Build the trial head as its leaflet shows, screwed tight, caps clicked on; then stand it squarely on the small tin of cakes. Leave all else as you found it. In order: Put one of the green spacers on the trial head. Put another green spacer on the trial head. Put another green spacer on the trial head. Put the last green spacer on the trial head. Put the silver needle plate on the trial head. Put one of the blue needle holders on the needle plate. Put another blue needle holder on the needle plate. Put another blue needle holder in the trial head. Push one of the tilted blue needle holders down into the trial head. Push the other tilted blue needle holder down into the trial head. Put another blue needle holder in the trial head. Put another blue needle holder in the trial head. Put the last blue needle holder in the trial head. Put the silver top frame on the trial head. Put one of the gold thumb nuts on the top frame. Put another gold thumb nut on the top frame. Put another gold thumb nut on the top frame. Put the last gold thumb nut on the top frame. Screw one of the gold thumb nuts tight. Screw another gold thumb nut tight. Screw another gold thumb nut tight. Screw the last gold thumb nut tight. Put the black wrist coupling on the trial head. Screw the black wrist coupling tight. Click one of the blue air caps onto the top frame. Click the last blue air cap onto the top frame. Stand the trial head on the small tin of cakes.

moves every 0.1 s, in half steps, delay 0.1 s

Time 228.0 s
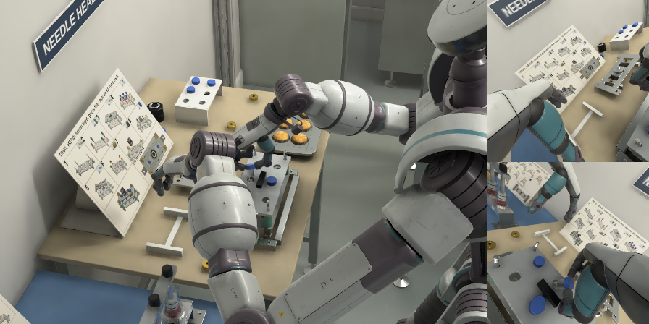C539 R499807615500600500401500489012t525535633i526578636m508555584e621800656 L459794575500600500581500442119t522514652i530370653m506370655e504776452

R500494488
R500494488
R500496488
R500496488500498500500
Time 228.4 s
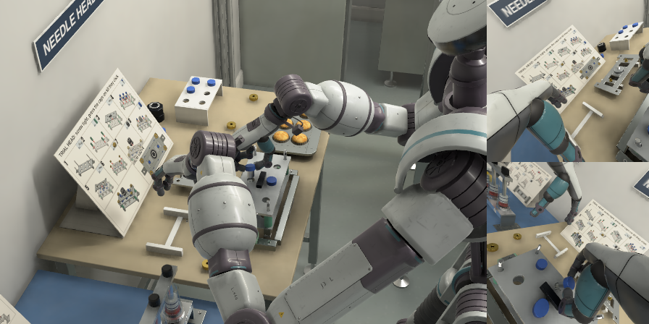C539 R499806613500600500401500489011t525535633i526578636m508555584e620801656 L459794575500600500581500442119t522514652i530370653m506370655e504776452

R500498488500494500500
R501500491500486500500
R500504496500474500500
R498504499500468500500
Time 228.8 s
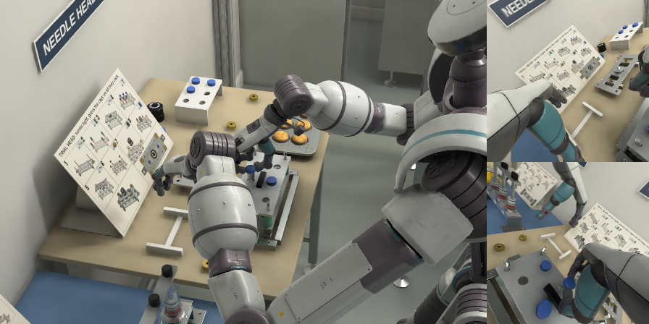C539 R499805610500600500402500481011t525535633i526578636m508555584e619800656 L459794575500600500581500442119t522514652i530370653m506370655e504776452

R498506499498466499500
R499506497498464499500
R498504499500464500500
R498506499500464500500
